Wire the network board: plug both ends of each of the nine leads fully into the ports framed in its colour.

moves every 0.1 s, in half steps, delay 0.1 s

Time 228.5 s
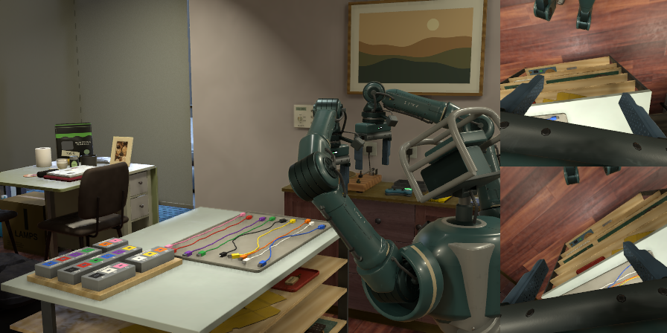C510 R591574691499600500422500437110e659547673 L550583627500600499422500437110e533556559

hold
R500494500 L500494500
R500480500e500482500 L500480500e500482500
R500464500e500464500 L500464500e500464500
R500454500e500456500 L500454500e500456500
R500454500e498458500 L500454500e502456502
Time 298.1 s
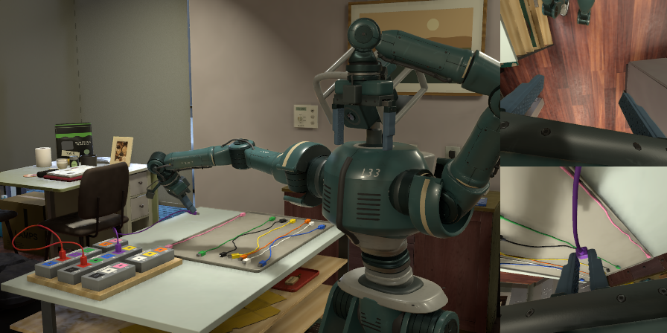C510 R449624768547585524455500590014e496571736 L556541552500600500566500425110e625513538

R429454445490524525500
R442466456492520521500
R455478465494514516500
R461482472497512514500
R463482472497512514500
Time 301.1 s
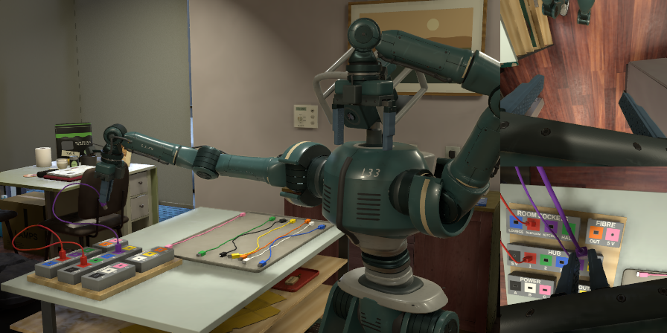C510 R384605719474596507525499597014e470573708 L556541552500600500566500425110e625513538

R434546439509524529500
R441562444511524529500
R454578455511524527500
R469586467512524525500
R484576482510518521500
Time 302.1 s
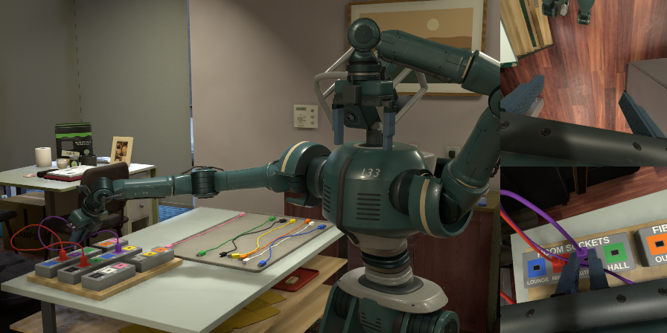C510 R366631703449580533554500584014e467587701 L556541552500600500566500425110e625513538

hold
hold
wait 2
R502510500500502500500
R504518500
R504520500
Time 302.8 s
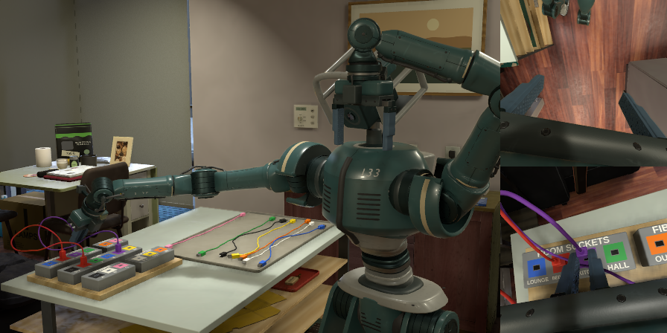C510 R366632703450580533554500584014e467587701 L556541552500600500566500425110e625513538

R502516502
R500516500
R500518500
R500526500498500498500
R500534500498500496500
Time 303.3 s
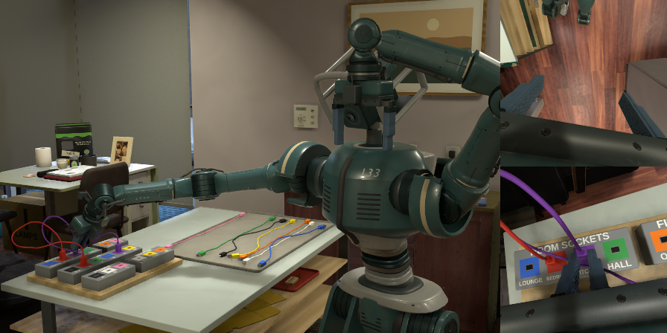C510 R366636703449580533555500584014e468589701 L556541552500600500566500425110e625513538

R500542500497500494500
R500548500497500492500
R498548500
hold
hold
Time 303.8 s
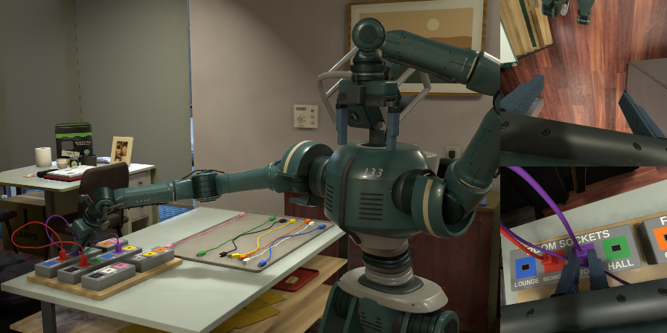C510 R367639703449579533555501584014e467590699 L558541551500600500566500425110e625513538

R500530500497498492500
R500514500499498494500
R500504500500500496500
R500498500500500498500
R500496500
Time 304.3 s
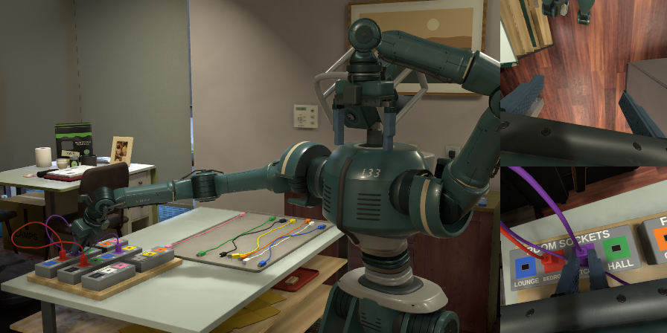C510 R367639703449580533555500584014e468590701 L556541552500600500566500425110e625513538

R500496500500500500500
hold
hold
R500496500500500500510
hold
hold
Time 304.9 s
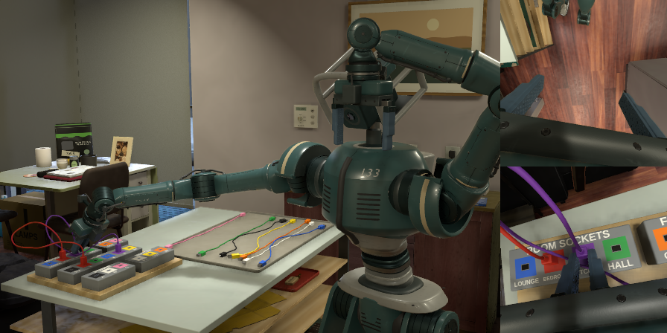C510 R366639703450580533555500584016e468589700 L556541552501600500566500425110e625513538

hold
R500490502
R498464502500502500500
R501436506496510496500
R509418511491522487500
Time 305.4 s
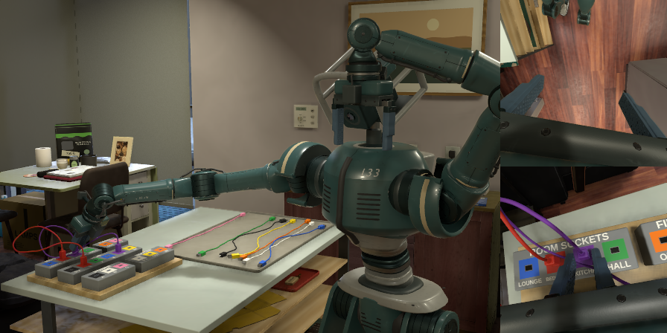C510 R366635704450580533555500583024e467588701 L556541552501600500566500425110e625513538

R523414514488528483497
R538418518486528483500
R554428525485530485500
R566442529485530485500
R575456529485530487500
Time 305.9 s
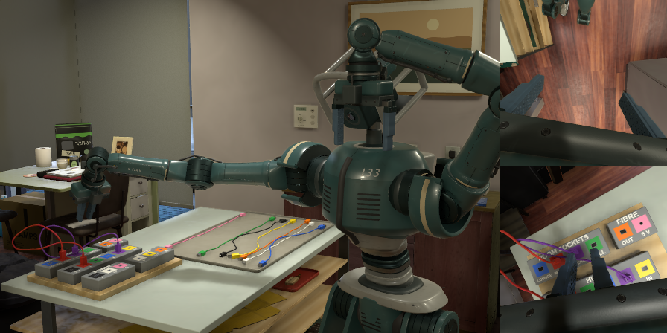C510 R375613708470590532573500568021e465578697 L556541552501600500566500425110e625513538

R581466530483530486500
R587476533481530486500
R589486531481530488500
R591494531481530490500
R592500529481530490500
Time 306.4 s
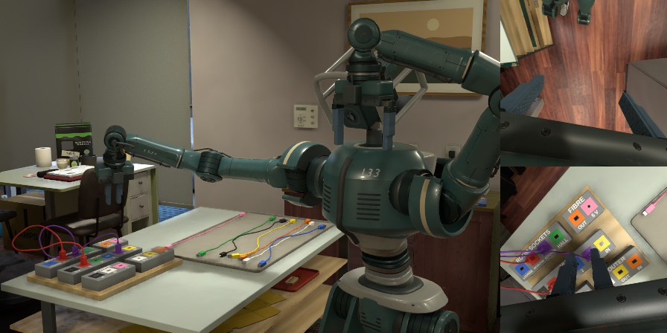C510 R397604716488597523589500545021e473576714 L556541552501600500566500425110e625513538

R594504529479530490500
R592510529479530492500
R592514527478530494500e588458569
R594518525476530496500e590466561
R592524525476530496500e599478554
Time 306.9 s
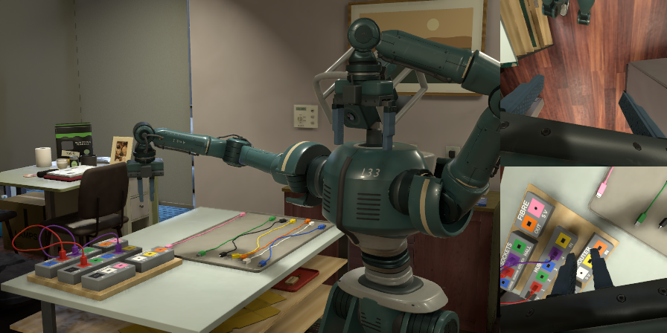C510 R422605724499600506598500519021e494567734 L556541552501600500566500425110e625513538

R590528523478530498500e600488546
R588530521478530498500
R588532521476530500500
R586538520476530502500
R585542518478528502500
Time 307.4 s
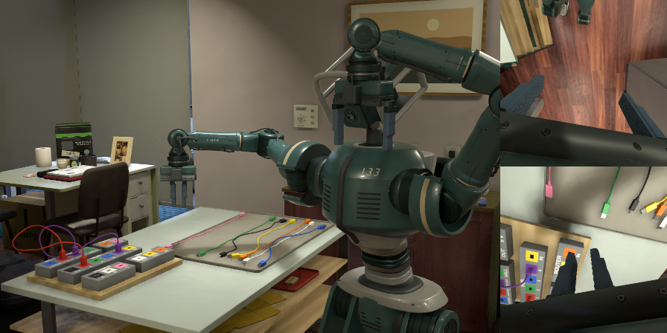C510 R446612729498599485600500491021e522564745 L556541552501600500566500425110e625513538

R583546514480528502500e602528510
R577552510480530504500
R562548506482524504500
R540532502488516503500
R522520496492508503500e527462493
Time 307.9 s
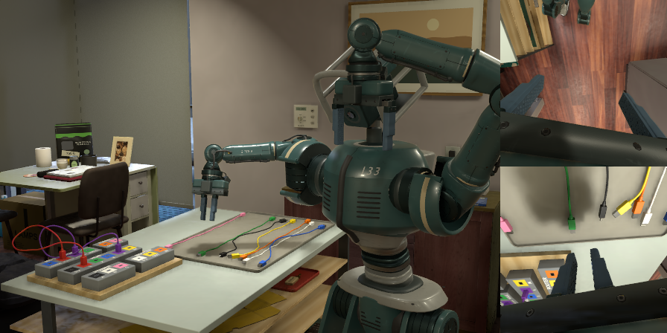C510 R467625733488594468594500465021e549571747 L556541552500600500566500425110e625512538

R516518498494506503500e504386484
R518518498494506501500e480356474
R518516502496508502500e465376468
R518518504496510502500e470418473
R520524502494512503500e484454482
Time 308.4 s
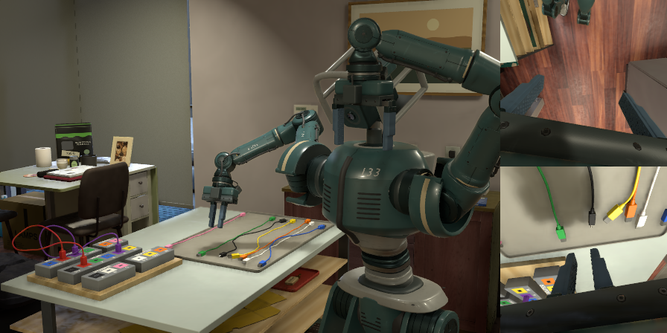C510 R473631732483591463591500458021e548546742 L556541552500600500566500425110e625513538

R526538497491516505500e493476489
R529546493489518507500e500496498
R523542492491514505500e508510505
R513530493494510503500e508512505
R507514495
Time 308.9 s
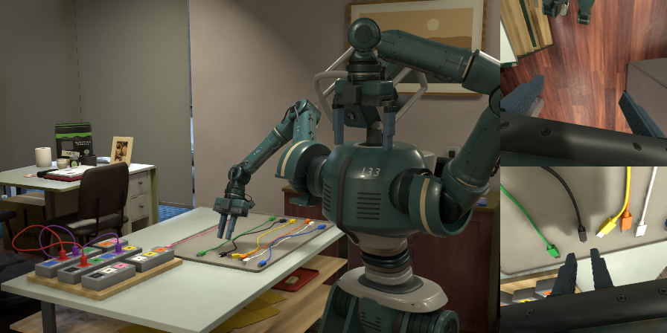C510 R479640731474588459584500446021e547541740 L556541552500600500566500425110e625513538

hold
R500500500500500500500
hold
R498502500498500502500
R494506499489502507500
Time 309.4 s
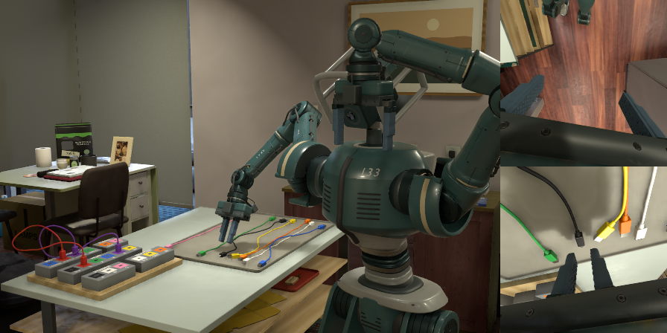C510 R480642730472587458583500444021e547542740 L556541552500600500566500425110e625513538

R494512497483502512500e517538514
R494516497479502514500e515544515
R494518497476504516500e517554516
R496518498474504518500e517556514
R498518498476504516500e515550510
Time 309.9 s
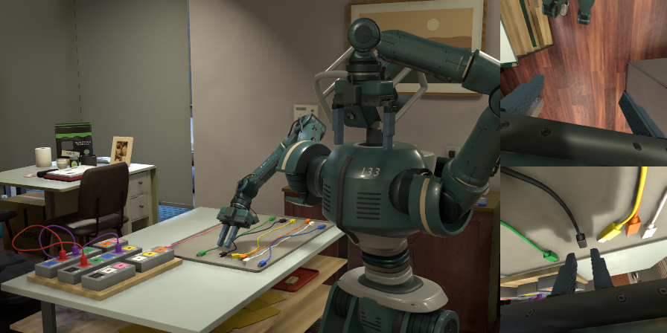C510 R478646730461573445581500442021e551552743 L556541552500600500566500425110e625513538

R498516496481502514500e511544507
R498514496487502511500e503536506
R498514498e498518504
R498514500498500500500e490506503
hold
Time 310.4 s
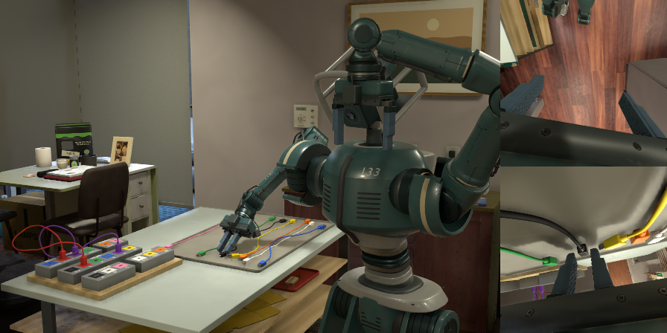C510 R478651729453562437580500440021e553563745 L556541552500600500566500425110e625513538

hold
hold
R500500500500500500479
hold
hold
R500500500
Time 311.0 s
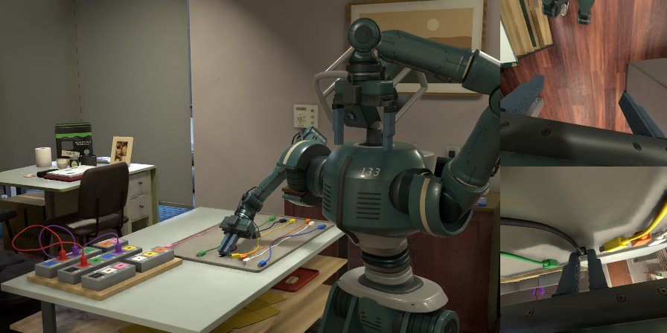C510 R478651729453561436580500441012e552563745 L556541552500600500566500425110e625513538

hold
hold
R491476487506492497500e480462496
R482450474511484493500e463436492
R477444466515478491500e453426487
R475446463517474492500
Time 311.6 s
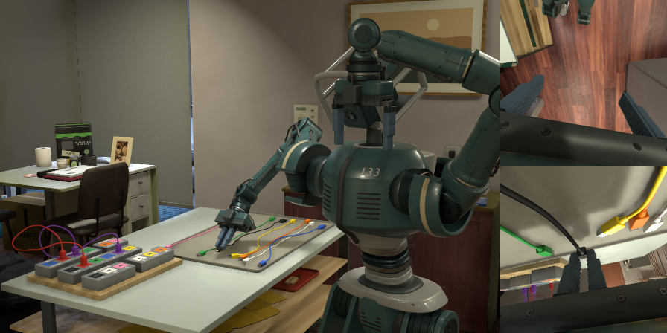C510 R475644726461567437585500447011e548556745 L556541552501600500566500425110e625513538

R471448463519472490500
R468452461519470490500
R464456458521470492500
R460458458521470494500
R458460458520470496500
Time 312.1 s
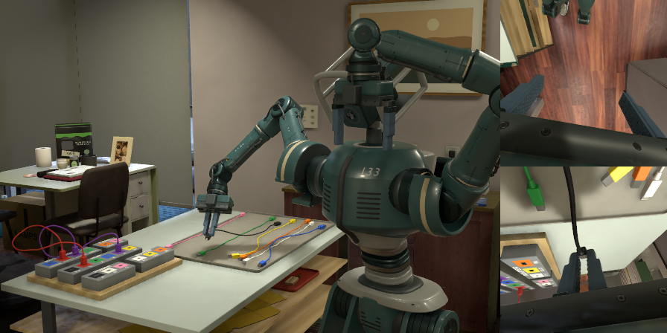C510 R466631715484581444596500472011e532538738 L556541552500600500566500425110e625513538

R456464458520472498500
R454468457520472498500e449478471
R454470457522470498500e447482469
R452472457522470500500e447484467
R448474457522470502500
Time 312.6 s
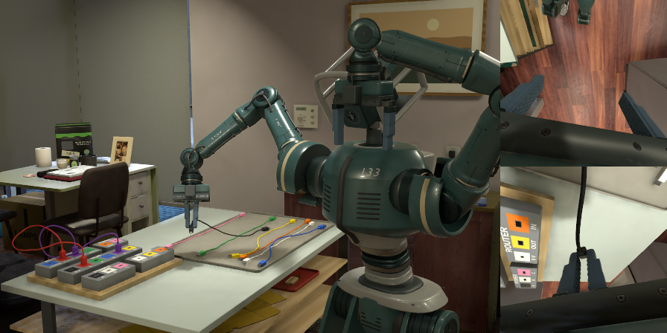C510 R454622704501591459600499500011e517529730 L556541552500600500566500425110e625513538

R448478457522472504500
R446480457522472504500
R446482459522470506500
R444484458521470508500
R444488458519472508500
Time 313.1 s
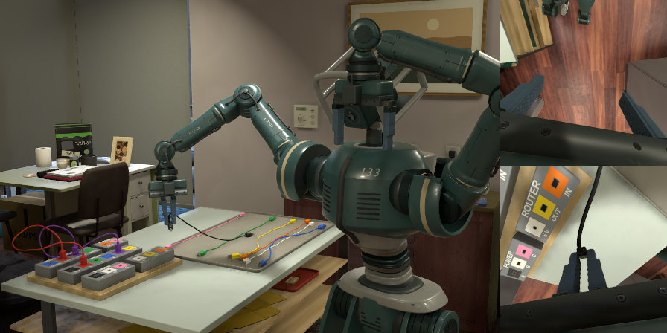C510 R439616692506598481596500528011e502527720 L556541552500600500566500425110e625513538

R442490458519470508500
R442492460519470510500
R442494460519470512500
R439496462519470514500
R439498464519470514500
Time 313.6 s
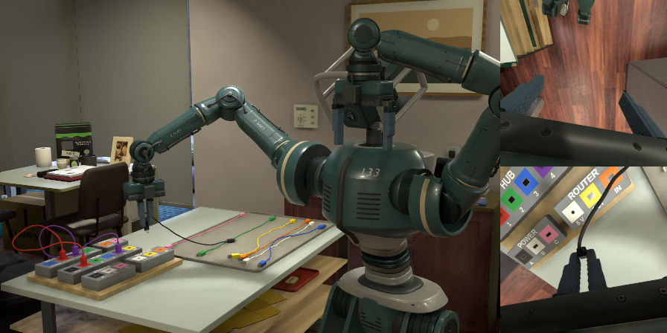C510 R423614681500600501585499553011e488528707 L556541552500600500566500425110e625513538

R437502464517472516500
R437506466515472515500
R437508468514470517500
R437510470514470517500
R436512472514470519500e475520465
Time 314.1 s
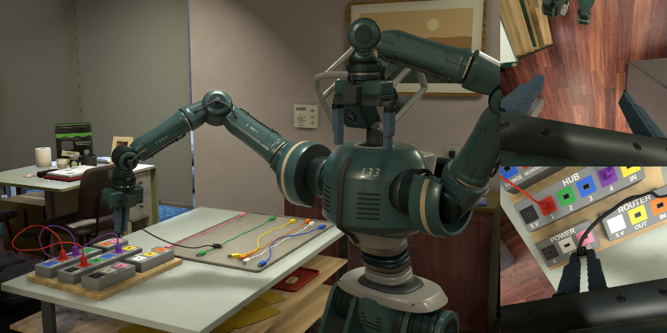C510 R406615672484598515567500574011e478530692 L556541552500600500566500425110e625513538

R436518476512470519500e476524474
R438522480512470519500e475532484
R437526484510470521500e477534488
R437530490508472521500e479532486
R438534494508472521500
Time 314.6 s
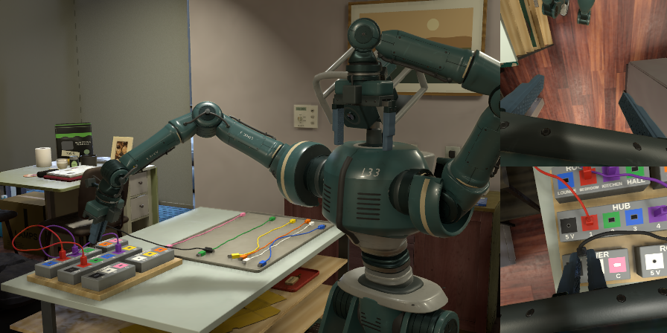C510 R388621667462591519544500590011e471538685 L556541552500600500566500425110e625513538

R442540500508470523500
R447540505506470523500
R459536510504478518500
R473528511501484512500
R485516507
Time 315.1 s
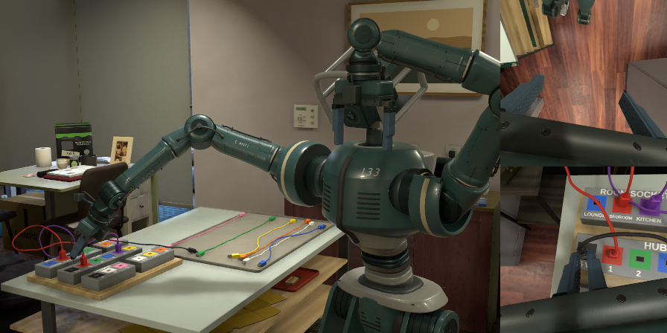C510 R375631668443581513521500598011e466546682 L556541552500600500566500425110e625513538

R496504502500498502500
R500500500
hold
hold
R500508502
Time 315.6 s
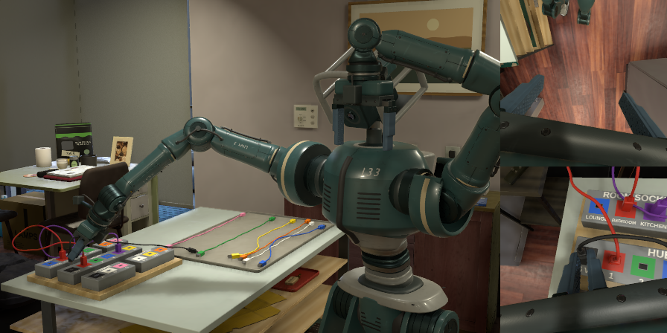C510 R373632668441580511519500598011e466548683 L556541552500600500566500425110e625513538

R500516502500498500500
R498518500
R500516500
R500514500
R500516500
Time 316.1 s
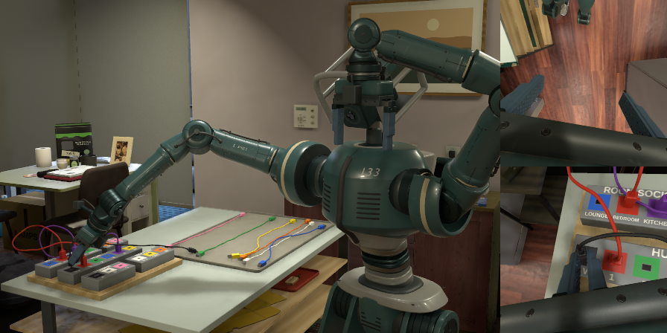C510 R373636669441580511518500598011e465550682 L556541552501600500566500425110e625513538

R500522500500500498500
R500534500501500494500
R500546500499500492500
R500556500497500492500
R500554502
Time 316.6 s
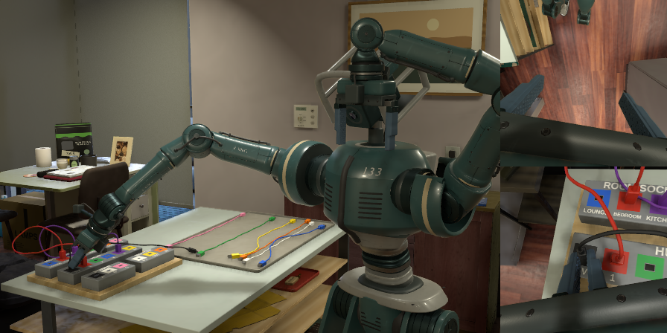C510 R373638669441580511518500598011e464553681 L558541552500600500566500425110e625513538

R500554502499498490500
hold
hold
hold
hold
R500534500499498492500
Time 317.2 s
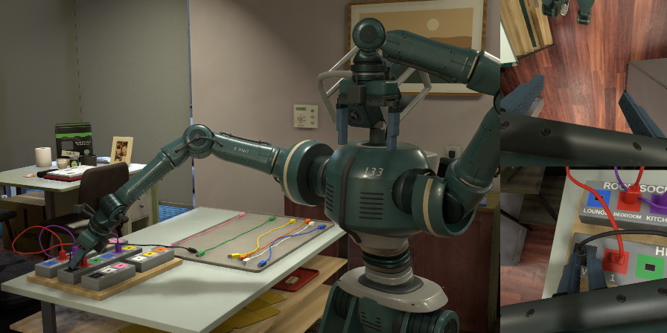C510 R373638669440580511518500598011e463554680 L558541552500600500566500425110e625513538

R500516500500498496500
R500506500
R500498500500500498500
R500496500
hold
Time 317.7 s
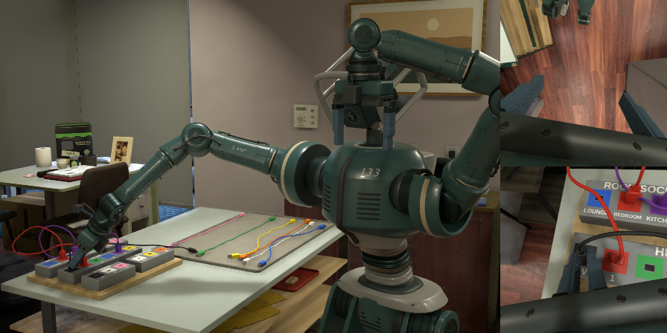C510 R373638669441580511518499598011e464551681 L556541552501600500566500425110e625513538

hold
R500496498500500502510
hold
hold
hold
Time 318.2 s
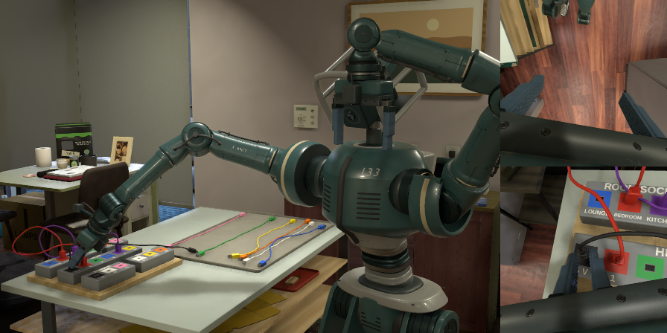C510 R373638668441580511518500598021e464551681 L556541552501600500566500425110e625513538

R504488500500500498500
R510462501500498496500
R520434506499496490500
R529416511498490480500
R540410520497486474503
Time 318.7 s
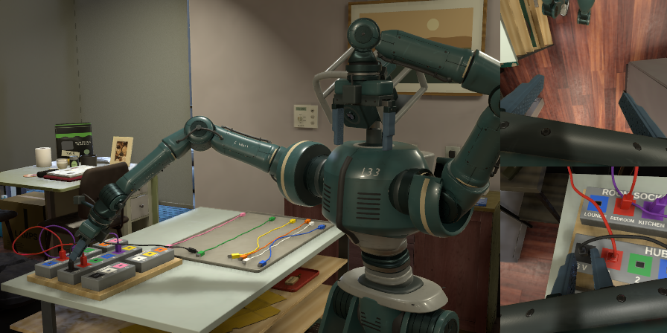C510 R375630669444582510516499599021e467546685 L556541552501600500566500425110e625513538

R549414531497486470500
R558424542497486470500
R565436555499486470500
R572454567501486468500e536504566
R575468576501486468500
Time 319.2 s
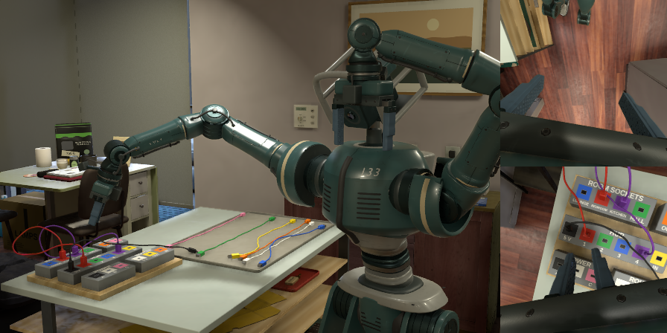C510 R389608678466594501503500600024e477541704 L556541552501600500566500425110e625513538

R577482580501486468500
R578492582503486468500
R578506584505486466500
R576518586505486466500
R574526586507486469500
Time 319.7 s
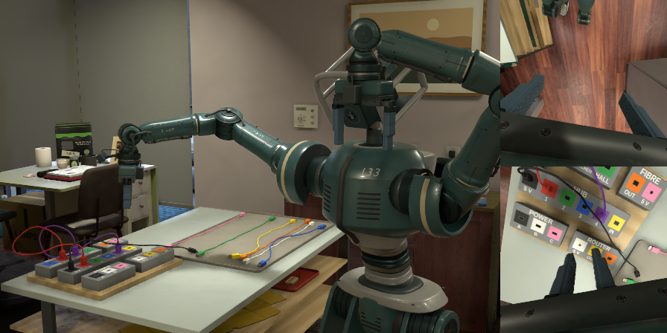C510 R411603699494600499489500599024e486544720 L556541552500600500566500425110e625513538

R574534584509486469500
R572544581509486469500
R567552579509486469500
R561562572509486469500
R556572564511486469500
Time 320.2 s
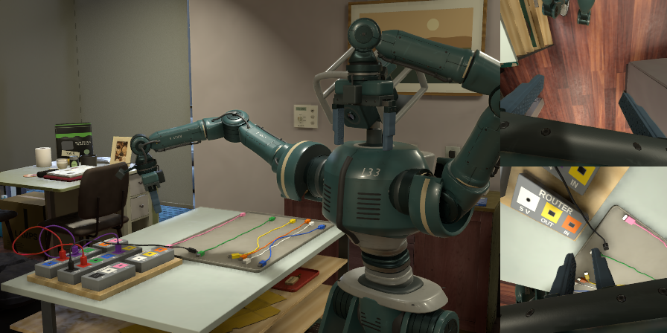C510 R430614720523597506475500597024e491547726 L556541552500600500566500425110e625513538

R547576553511486473500
R535572538508488479500
R522560522508492483500
R513548511507494487500
R506530505505496492500
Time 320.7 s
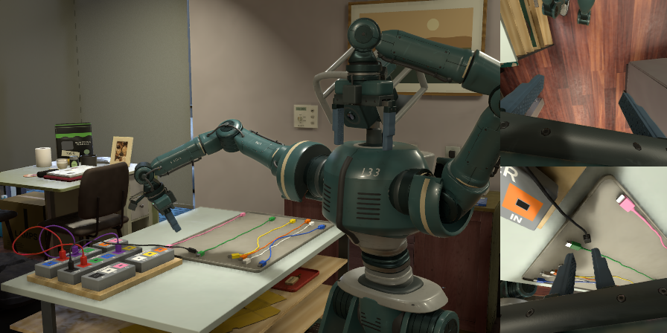C510 R442633732543589516464500593024e487555726 L556541552500600500566500425110e625513538

R502512500
hold
hold
hold
Re505514509
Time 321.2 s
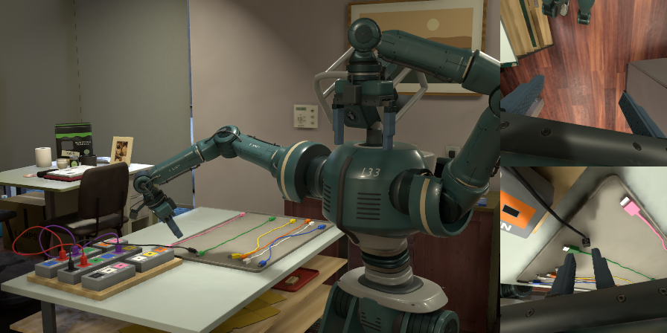C510 R443637733546587519462500593024e486559726 L556541552500600500566500425110e625513538

Re511524515
hold
Re505518509
R500500500
Re505520509
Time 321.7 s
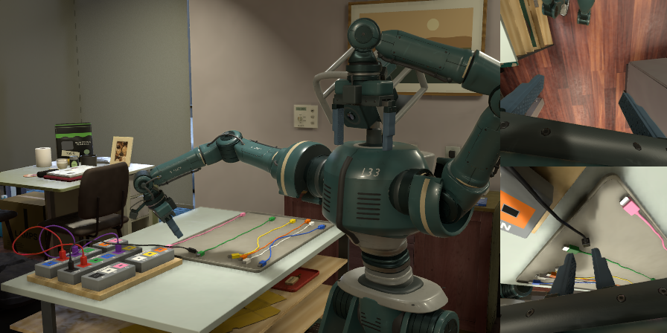C510 R442637733546587519463500593024e488563728 L556541552501600500566500425110e625513538

hold
Re502514504
Re505518507
hold
Re502512504
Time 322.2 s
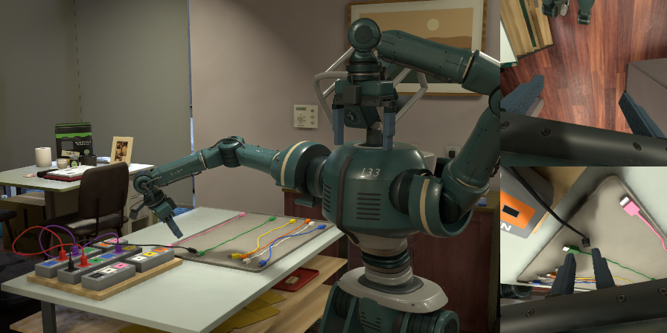C510 R442637733546587519462500593024e489568730 L556541552501600500566500425110e625513538

hold
Re500512504
hold
hold
Re502508504
